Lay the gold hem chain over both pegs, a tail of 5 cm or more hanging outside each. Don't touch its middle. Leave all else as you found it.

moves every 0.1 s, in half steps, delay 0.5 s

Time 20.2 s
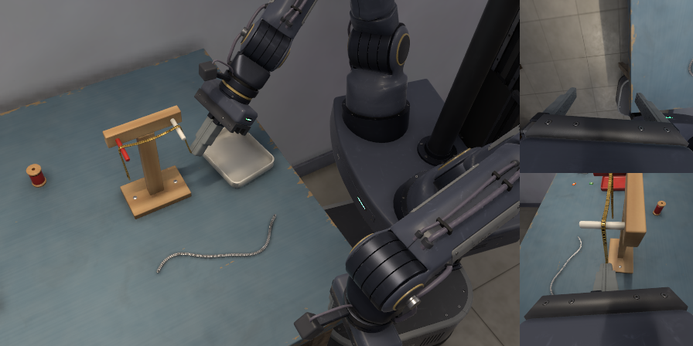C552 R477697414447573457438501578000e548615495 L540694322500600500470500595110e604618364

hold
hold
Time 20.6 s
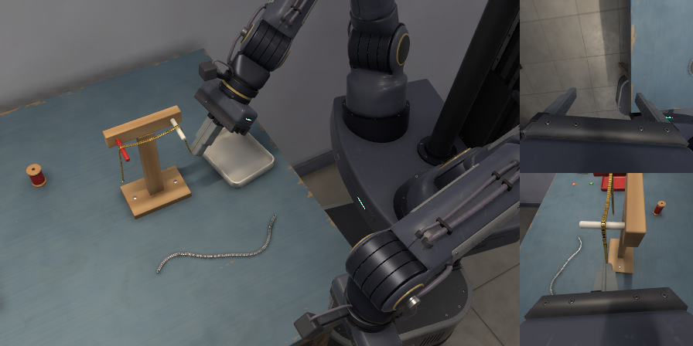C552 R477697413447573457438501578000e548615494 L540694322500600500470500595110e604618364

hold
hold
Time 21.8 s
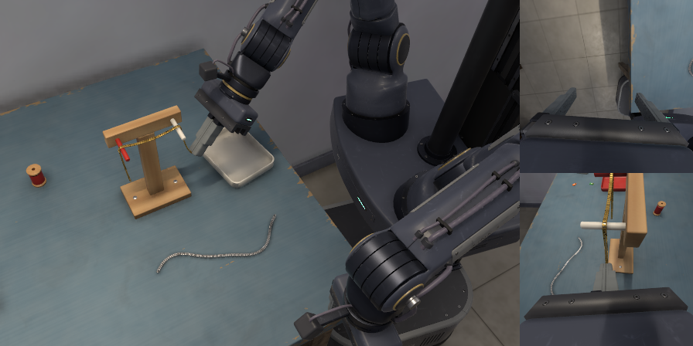C552 R477696413447573457438501578000e548615494 L540694322500600500470500595110e604618364

hold
hold
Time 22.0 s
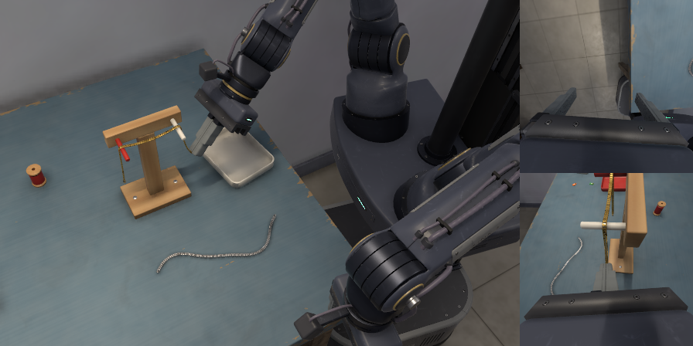C552 R477696413447573457438501578000e548615494 L540694322500600500470500595110e604618364

hold
hold
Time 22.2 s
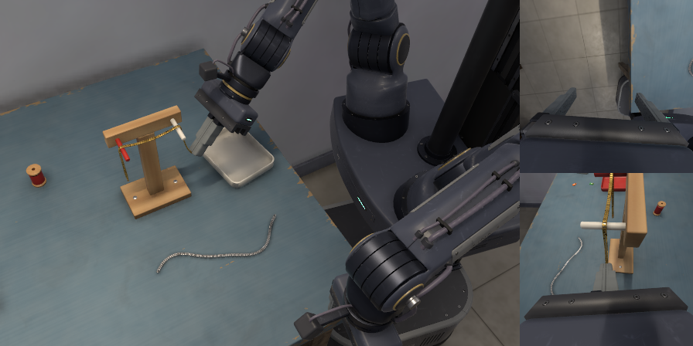C552 R477696413447573457438501578000e548615494 L540694322500600500470500595110e604618364

hold
hold
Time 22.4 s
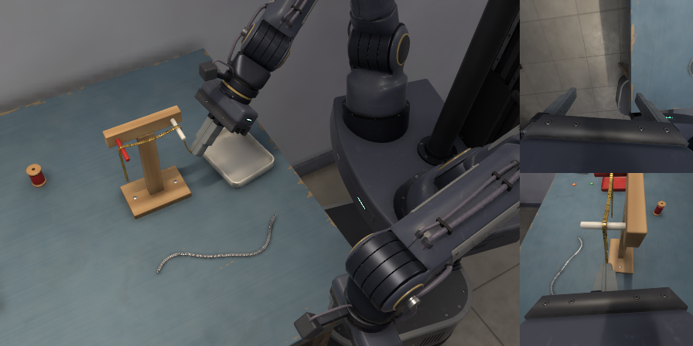C552 R477696413447573457438501578000e548615494 L540694322500600500470500595110e604618364

hold
hold
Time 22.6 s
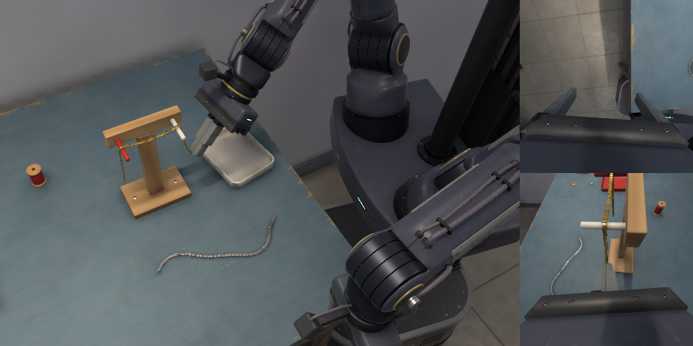C552 R477696413447573457438501578000e548615494 L540694322500600500470500595110e604618364

hold
hold
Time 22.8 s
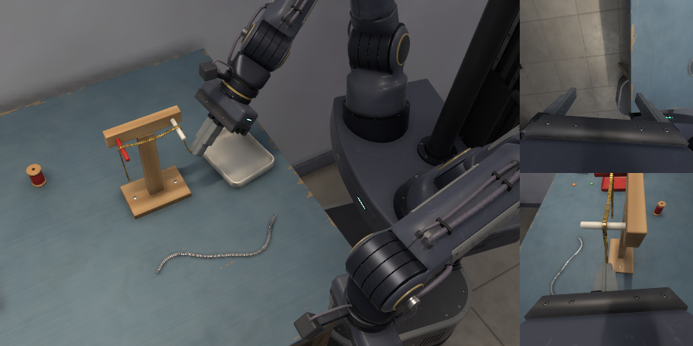C552 R477696413447573457438501578000e548615494 L540694322500600500470500595110e604618364

hold
hold
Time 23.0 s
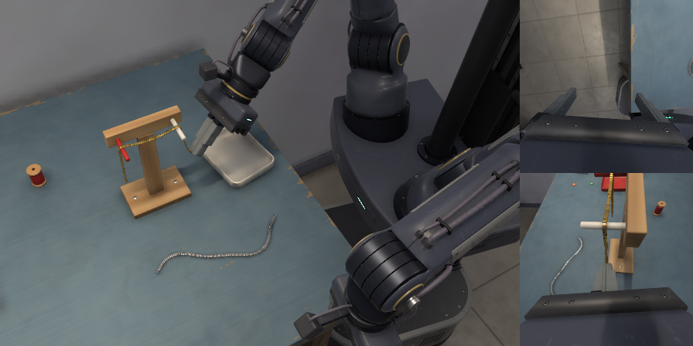C552 R477696413447573457438501578000e548615494 L540694322500600500470500595110e604618364

hold
hold
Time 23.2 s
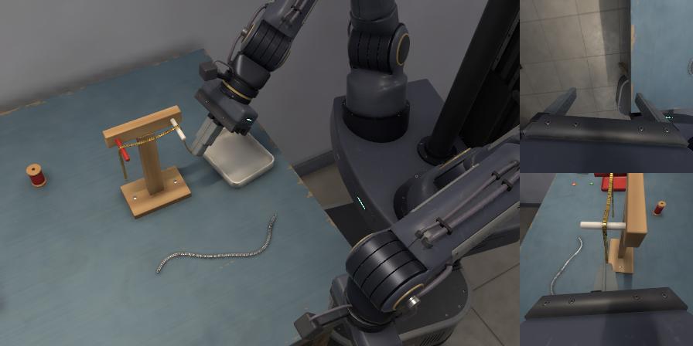C552 R477696413447573457438501578000e548615494 L540694322500600500470500595110e604618364

hold
hold
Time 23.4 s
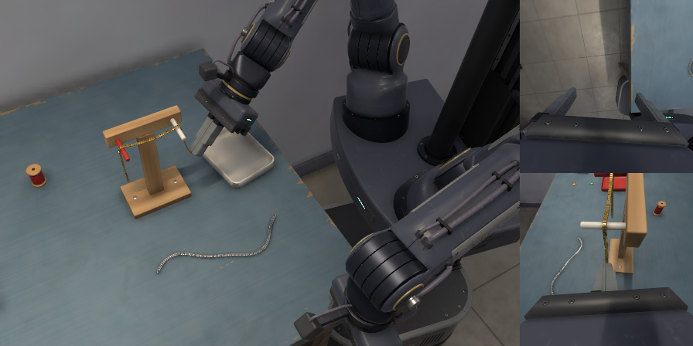C552 R477696413447573457438501578000e548615494 L540694322500600500470500595110e604618364

hold
hold
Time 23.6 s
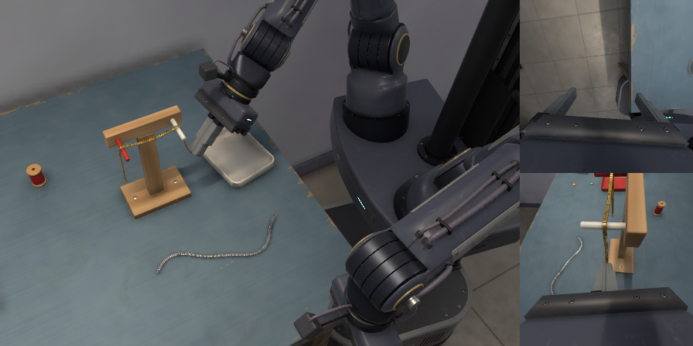C552 R477696413447573457438501578000e548615494 L540694322500600500470500595110e604618364

hold
hold
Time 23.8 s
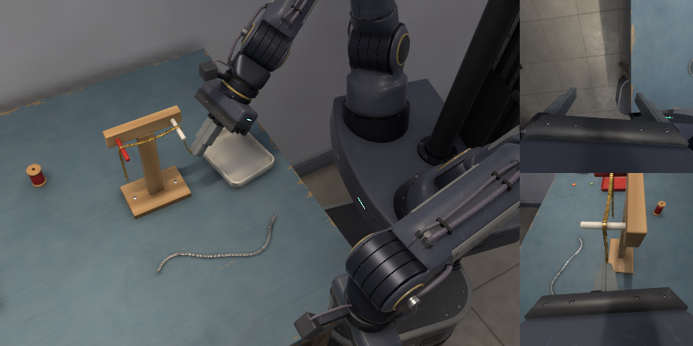C552 R477696413447573457438501578000e548615494 L540694322500600500470500595110e604618364

hold
hold
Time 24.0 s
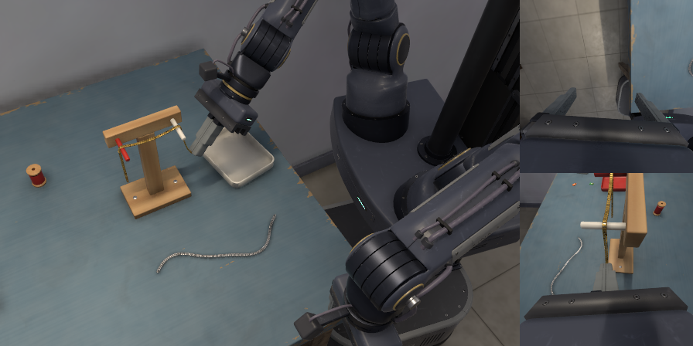C552 R477696413447573457438501578000e548615494 L540694322500600500470500595110e604618364

hold
hold
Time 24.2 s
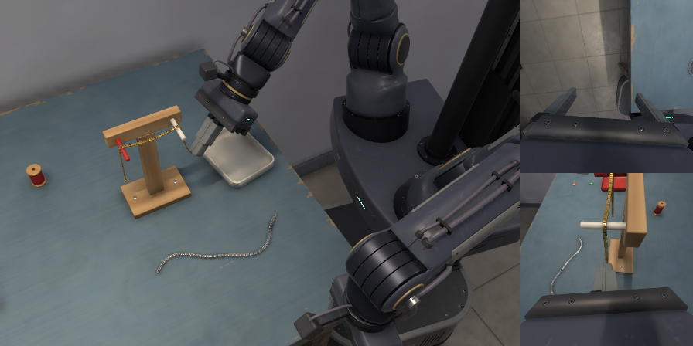C552 R477696413447573457438501578000e548615494 L540694322500600500470500595110e604618364

hold
hold
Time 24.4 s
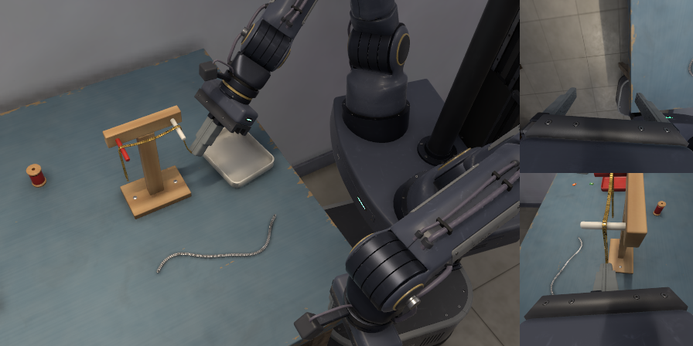C552 R477696413447573457438501578000e548615494 L540694322500600500470500595110e604618364

hold
hold
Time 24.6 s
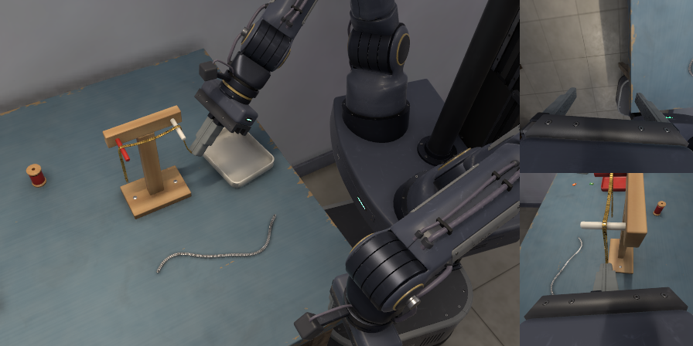C552 R477696413447573457438501578000e548615494 L540694322500600500470500595110e604618364

R501498502502500499530
hold
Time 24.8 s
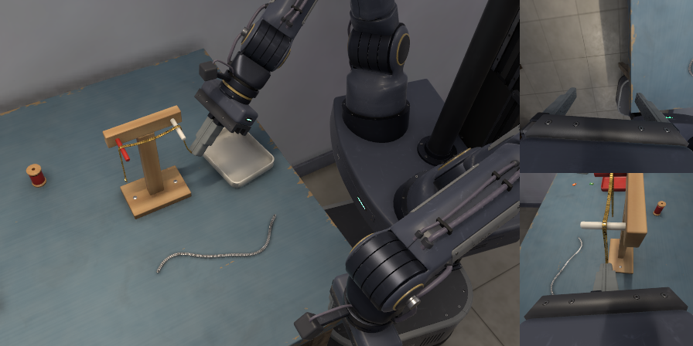C552 R477696413447573457438501578000e548615494 L540694322500600500470500595110e604618364

R501498502500500500500
hold
hold
